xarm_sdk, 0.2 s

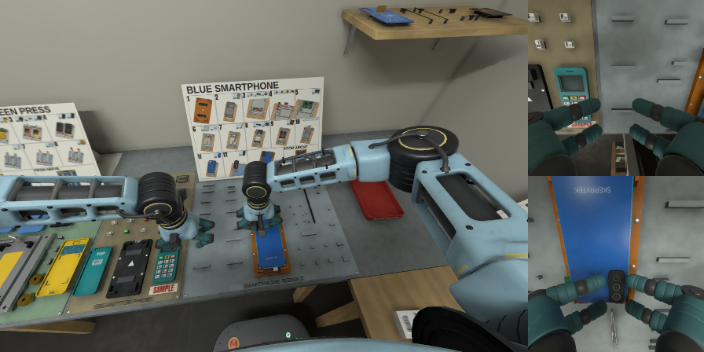R 412 -33 27, 0 -1 -100, 0 100 -1, 21, tips 19 -18 109, 19 18 109, -19 19 110, -19 -19 109. L 361 157 75, 0 0 -100, -2 -100 0, 34, tips 18 25 110, 19 -25 109, -19 -25 109, -19 25 110. Base. Head -8 50. Camera 130 -9 601, 64 -8 -77, -13 -99 0
right.set_servo_cartesian([411.7, -32.9, 27.0, -179.6, 0.0, -179.9])
right.set_gripper_position(157)
right.move_thumb(18.6, -18.3, 109.1)
right.move_index(18.6, 18.5, 109.2)
right.move_middle(-18.6, 18.8, 109.6)
right.move_ring(-18.6, -18.7, 109.0)
left.set_servo_cartesian([361.0, 157.2, 75.1, 179.7, 0.1, -1.0])
left.set_gripper_position(255)
left.move_thumb(18.5, 25.3, 109.5)
left.move_index(18.6, -24.5, 109.2)
left.move_middle(-18.6, -24.7, 109.5)
left.move_ring(-18.6, 24.7, 109.5)
base.move(0.0, 0.0, 0.0)
head.move(-7.5, 50.0)

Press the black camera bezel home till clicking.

right.set_servo_cartesian([412.1, -33.1, 28.6, -179.6, 0.0, -180.0])
right.set_gripper_position(155)
right.move_thumb(18.6, -17.6, 109.0)
right.move_index(18.6, 19.1, 109.1)
right.move_middle(-18.6, 18.9, 109.5)
right.move_ring(-18.6, -18.8, 108.8)
left.set_servo_cartesian([361.0, 157.1, 75.1, 179.8, 0.1, -1.0])
left.set_gripper_position(258)
left.move_thumb(18.5, 25.6, 109.9)
left.move_index(18.6, -24.6, 109.1)
left.move_middle(-18.6, -25.4, 110.2)
left.move_ring(-18.6, 24.5, 109.4)
base.move(0.1, 0.0, 0.0)
